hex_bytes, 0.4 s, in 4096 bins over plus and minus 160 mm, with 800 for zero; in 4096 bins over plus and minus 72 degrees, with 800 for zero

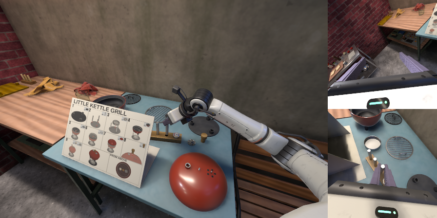R 16 412 497, -41 77 50, 77 0 63, 13. L -523 91 -222, -66 50 57, 75 37 55, 128. Base. Head -27 34. Camera 526, 0 56 83, 100 0 0

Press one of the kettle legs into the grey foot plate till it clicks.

7B8B386457718018A7FFF800800800800800800000800800800800800
